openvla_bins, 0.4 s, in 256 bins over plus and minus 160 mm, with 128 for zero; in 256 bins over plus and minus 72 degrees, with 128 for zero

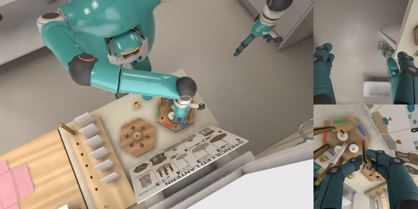R 86 46 913, 0 41 91, -9 91 -41, 1, tips 0 -10 145, 12 9 146, -12 9 146. L 386 -238 916, 3 36 93, -88 45 -14, 126, tips 0 75 145, 12 -74 147, -12 -74 147. Base. Camera 1885, -3 -36 -93

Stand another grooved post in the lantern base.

128 131 135 128 128 128 0 128 128 128 128 128 128 128 128 128 128 128 128 128 128 128 255 128 128 128 128 128 128 128 128 128 128 128 128
